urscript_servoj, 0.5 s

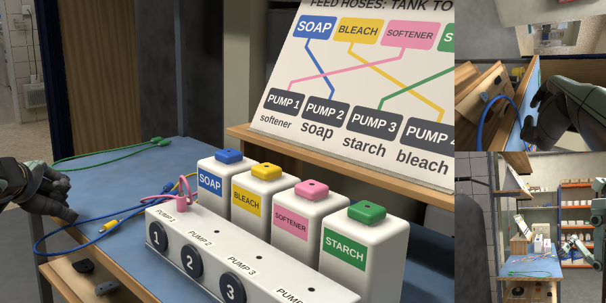R joints -9 -8 138 67 -108 -114, 334 252 27, 43 63 -64, -80 60 5, 10, tips 23 36 128, 23 77 130, 8 53 90, -14 48 79. Torso joints 546. Base. Camera 904 -453 443, -31 89 -32, 94 33 0
servoj([-0.1651, -0.1418, 2.4150, 1.1681, -1.8837, -1.9898])
rq_move(232)
set_thumb([0.023, 0.036, 0.128])
set_index([0.023, 0.077, 0.130])
set_middle([0.008, 0.053, 0.090])
set_ring([-0.014, 0.048, 0.079])
set_torso([0.546])
set_base([0.000, 0.000, 0.0000])

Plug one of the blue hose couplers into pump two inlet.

servoj([-0.1389, -0.1555, 2.3587, 1.1615, -1.8757, -2.0652])
set_thumb([0.023, 0.035, 0.128])
set_ring([-0.014, 0.048, 0.080])
set_base([0.000, 0.000, 0.0001])
